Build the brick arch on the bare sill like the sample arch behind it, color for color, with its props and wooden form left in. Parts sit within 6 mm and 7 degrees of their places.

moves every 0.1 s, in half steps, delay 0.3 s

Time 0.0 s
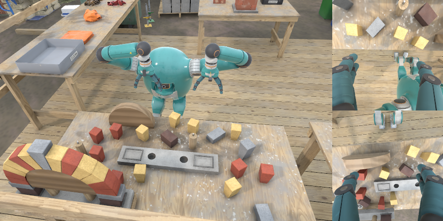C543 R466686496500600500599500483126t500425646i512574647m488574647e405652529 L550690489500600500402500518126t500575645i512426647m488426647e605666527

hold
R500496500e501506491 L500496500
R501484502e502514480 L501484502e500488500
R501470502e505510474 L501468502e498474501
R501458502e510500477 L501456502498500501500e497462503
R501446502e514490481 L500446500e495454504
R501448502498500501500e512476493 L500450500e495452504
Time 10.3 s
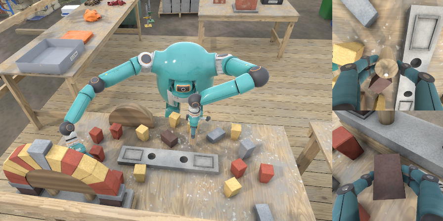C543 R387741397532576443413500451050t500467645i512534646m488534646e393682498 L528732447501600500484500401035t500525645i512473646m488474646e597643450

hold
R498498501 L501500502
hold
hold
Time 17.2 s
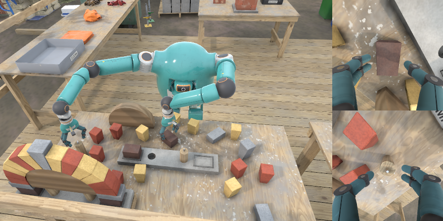C543 R368731438501600499420500440057t500463645i512537647m488537647e388664509 L494746458501600499426500433068t500543645i512458646m488458646e561655446

R500522500t500517494i500487496m500487496 L500516500t500481495i500515497m500514497
R500512500t500527489i500479493m500479493 L500508500t500470491i500524495m500523495
R500510500t500529487i500478492m500478492 Lt500470490i500524494m500523494
R500508500t500530487i500477492m500477492 Lt500469489i500525494m500525494
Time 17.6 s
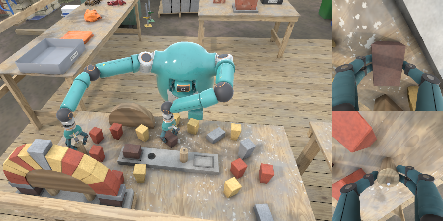C543 R368741437501600499420500440037t500472645i512527647m488527647e388668508 L494754458501600499426500433054t500535645i512465646m488465646e560660445

R500504500t500529488 L500502500
R500494500 L500492500i500525494
R500480500 L500476500e505476502
R500452500 L500448500
R500432500e502468504 L498430501
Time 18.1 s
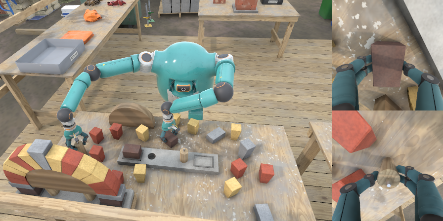C543 R368741437501600499420500440035t500474644i512526646m488526646e388669508 L494754458501600499426500433051t500534645i512466646m488466646e559661445

R501448502 L499448503
R500478500 L500472500
R500498500 L500490500
hold
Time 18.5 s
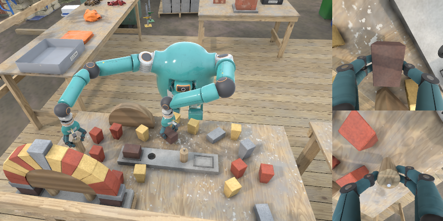C543 R368731437501600499420500439035t500474644i512526646m488526646e387665509 L494744458501600499426500433051t500534645i512466646m488466646e561654446

hold
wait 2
R502486499 L502490499
R508470499 L504482498
R532448498501502502500 L511472495501496502500
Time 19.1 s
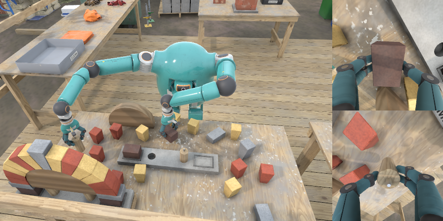C543 R368730437501600499420500439035t500474644i512526646m488526646e388663509 L494742458501600499426500433051t500534645i512466646m488466646e561653446

R556434494502506504500 L521466489502490499500
R582432490500514506500 L539462480502482499500
R599442488501520508500 L553466472502476499500
R609454487503526507500 L564472465502472499500
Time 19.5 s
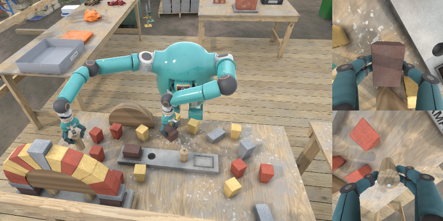C543 R371724437500600500420500440035t500474644i512526646m488526646e388661510 L495739457501600500426500432051t500534645i512466646m488466646e563651446

R614462488502528506500e516480472 L566478462502470499500
R616472487500528504500e519482466 L568484459501470497500
R618478486499528503500e524488460 L567488457501470497500
R618490488500528500500e529492454 L565492454501470497500
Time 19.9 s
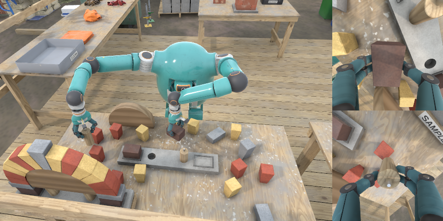C543 R391711435495600501413496452035t500474644i512526646m488526646e389656508 L506732452501600501439502421051t500534645i512466646m488466646e575647446

R618492488498528501500 L564492450501470497500
R618502488497528499500 L562496451502474499500
R618506488497528497500 L559498448500478500500e543500510
R617516489498528494500 L555504445497486499500e534502510
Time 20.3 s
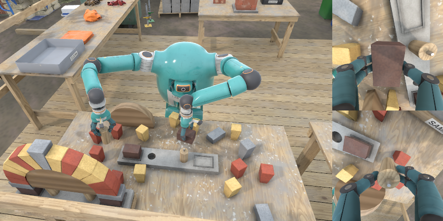C543 R416706432492600502405493470035t500474644i512526646m488526646e395653500 L520730442502600502458503409051t500534645i512466646m488466646e589645448

R615524490498528494500 L551506440497490499500e528510506
R613534490497528493500 L543512437498490501500e520514502
R607550491497526493500 L535524438496488502500e509522496
R591562491498522494500 L519530451496488500500e497522493
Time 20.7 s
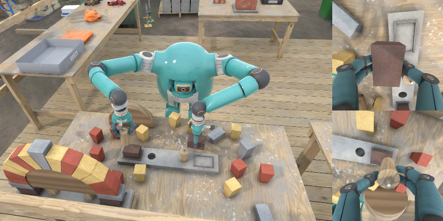C543 R442708429494600502401494491035t500474644i512526646m488526646e403654489 L533731430502600503474504404051t500534645i512466646m488466646e599646449

R573574494498516494500 L506536467496492500500e490520491
R542568496498510494500 L498530484498496501500
R515558500 L498524496
R503530501 L500510500
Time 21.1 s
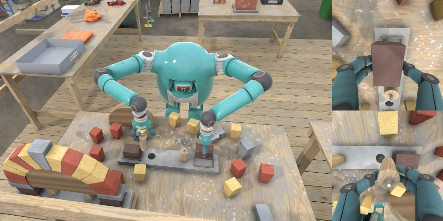C543 R464718427498600501401498510035t500474644i512526646m488526646e413658478 L540736417502600501482502402051t500534645i512466646m488466646e602651449

R501510502 L500500500497500499500
R498500501 L500496500
R498500501 L499496503
hold
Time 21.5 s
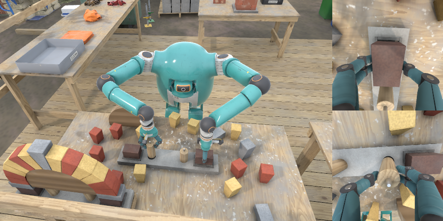C543 R470730426500600501401500514035t500474644i512526646m488526646e415664475 L540742415502600501484501401051t500534645i512466646m488466646e600654448

hold
L500496500
hold
hold
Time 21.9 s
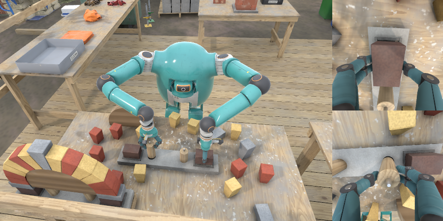C543 R470730426500600500401500514035t500474644i512526646m488526646e415664475 L540742415502600500484500401051t500534645i512466646m488466646e600653448

R500504500499500503500 L500502500501500502500
R500512500500498504500 L500508500
R500518500 L500510500
R498520501 L500510500
R498526501 L500508500
R500530500 L500506500
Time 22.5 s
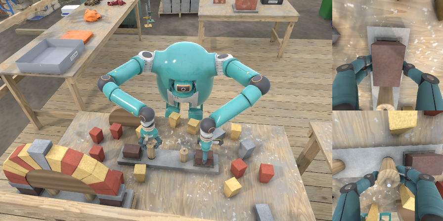C543 R470732426499600500401499513035t500474644i512526646m488526646e416665475 L540743415501600500484500401051t500534645i512466646m488466646e600654448

R500524500
R501516502
R501508502
hold
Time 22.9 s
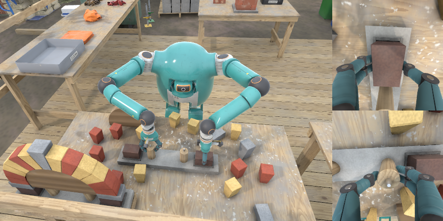C543 R470738426499600501401498513035t500474644i512526646m488526646e416668475 L540745415501600500484500401051t500534645i512466646m488466646e600656447

hold
R500500500t500515495i500488497m500488497 L501500502t500484497i500513498m500513498
R500498500t500499500i500499500m500499500 L501498502t500499500i500501500m500501500
R500496500t500499500i500501500m500501500 L501494502502500499500t500501500i500499500m500499500
R500492500t500498500i500503500m500502500 L500490500t500502500i500497500m500497500
R500482500t500498500i500504500m500504500 L500470500t500502500i500496500m500496500
R500472500t500492500i500508500m500508500e497480503 L495448504498500501500t500507500i500493500m500493500
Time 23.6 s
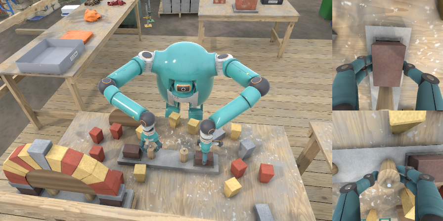C543 R470739426498600500401498513036t500473644i512526646m488527646e416669474 L540745415501600500484500401052t500535645i512466646m488466646e600656447

R500460500t500487500i500511500m500512500e499474503 L474432521496500502500t500507500
R498450501t500490501e496470506 L450428542493500505500
R484440502t500494501m500506500 L427440560490500508500
R470436506 L410458571492500512500e468462502
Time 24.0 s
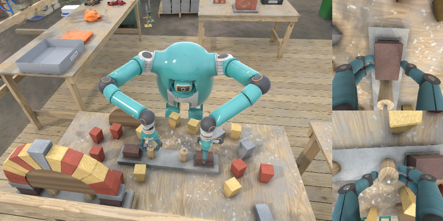C543 R470735426499600500401499513044t500469645i512531646m488531646e416667475 L540739415501600500484501401060t500539645i512461646m488462646e601653448

R457438507 L404470576493502514500
R447444509 L402474577493502516500
R440452512 L402476577495502515500
R438454512 L402476577495502515500
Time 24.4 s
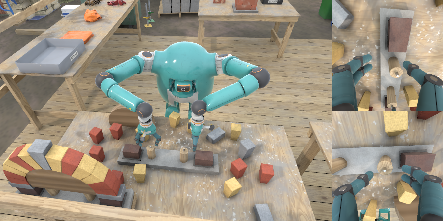C543 R467723427498600500401498513063t500459645i512539646m488540646e413660477 L525726427495600495484494401069t500544645i512457646m488458646e597644450

R434458514 L400476578498502516500e432478502
R433462517 L401476575500500515500
R432466519499502498500 L401476575502502514500
R431470522 L400476573503502514500
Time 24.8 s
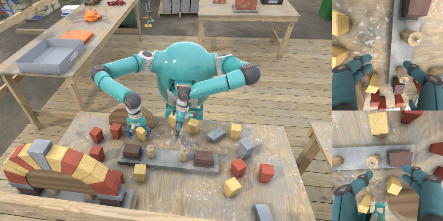C543 R455712429498600500401499513064t500459646i512540646m488540646e406655485 L504721444485598490484488402069t500544645i512457646m488458646e584639449

R432472528502500499500 L400476573506502515500
R434472534 L399476574506502515500e420490520
R436470533500500500500 L400478573508502514500
R437466530 L400478573508502514500
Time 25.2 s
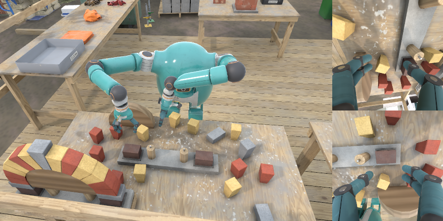C543 R440704433500600499401500514064t500459646i512540646m488540646e398653495 L482716461474596491484487402069t500544645i512457646m488458646e567636451

R438466528 L400482572510502513500
R439464525 L400484572512502513500
R446468520 L400494572512500513500
R455474516 L406506567511500511500
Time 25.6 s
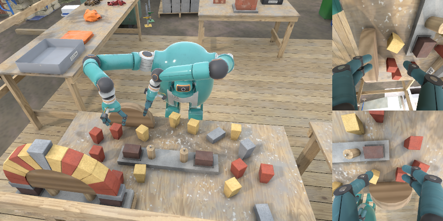C543 R426698441500600500401500514064t500459646i512540646m488540646e392650506 L460711478465594497484491402069t500544645i512457646m488458646e550636456

R468482511 L431522548509500507500
R477488507 L459532528
R490492502500500500500 L482526509
L494512502
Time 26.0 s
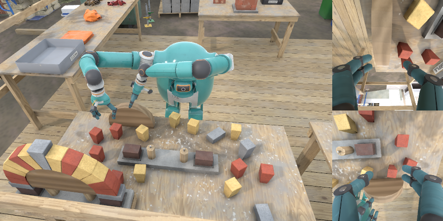C543 R414691445500600500401500514064t500459646i512540646m488540646e389649513 L439710493458591505484498401069t500544645i512457646m488458646e532640463

R500500500
hold
hold
R500500500
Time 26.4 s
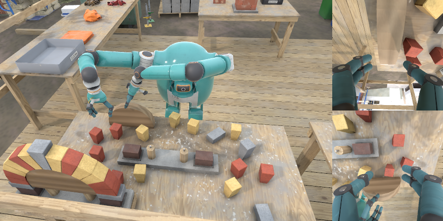C543 R411689446500600500401500514064t500459646i512540646m488540646e389649515 L433715497456590507484500401069t500544645i512457646m488458646e527644466

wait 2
L504526498t500491500i500509500m500509500
L505550496500502500500t500487500i500512500m500512500
L504562498i500512500m500512500
L502558499t500493500
